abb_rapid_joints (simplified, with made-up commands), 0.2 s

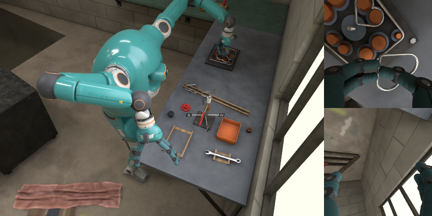R joints 64 136 -40 127 99 -68 10, 367 -495 273, 41 -33 -85, 89 34 30, 126, tips 0 -75 146, 12 74 147, -12 74 147. L joints 69 108 -66 105 -76 74 -30, 387 496 79, 0 -1 -100, 70 -71 0, 0, tips 0 9 129, 12 -5 131, -12 -7 130. Torso joints 453. Base. Camera 548 -902 1075, -25 61 -75, 92 40 2
T_ROB_R: MoveAbsJ [63.7,136.0,-40.3,126.7,98.8,-67.5,10.2], v10, fine, tool0;
T_ROB_R: g_MoveTo 126.1;
T_ROB_R: Set_thumb [0.0,-74.9,145.6];
T_ROB_R: Set_index [11.5,73.7,146.7];
T_ROB_R: Set_middle [-11.5,73.7,146.7];
T_ROB_L: MoveAbsJ [69.0,107.7,-65.9,105.1,-76.2,73.6,-30.1], v10, fine, tool0;
T_ROB_L: g_MoveTo 0.0;
T_ROB_L: Set_thumb [0.0,9.3,129.3];
T_ROB_L: Set_index [11.5,-5.5,131.0];
T_ROB_L: Set_middle [-11.5,-7.2,129.9];
Set_torso [453.1];
Set_base [0.0,0.0,0.0];

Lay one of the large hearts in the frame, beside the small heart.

T_ROB_R: MoveAbsJ [63.6,136.0,-40.2,126.7,98.8,-67.6,10.3], v10, fine, tool0;
T_ROB_R: Set_middle [-11.5,73.6,146.8];
T_ROB_L: MoveAbsJ [66.0,110.1,-67.5,101.8,-74.5,70.2,-35.7], v200, fine, tool0;
T_ROB_L: Set_thumb [0.0,-3.6,119.4];
T_ROB_L: Set_index [11.5,6.6,123.9];
T_ROB_L: Set_middle [-11.5,0.7,125.0];
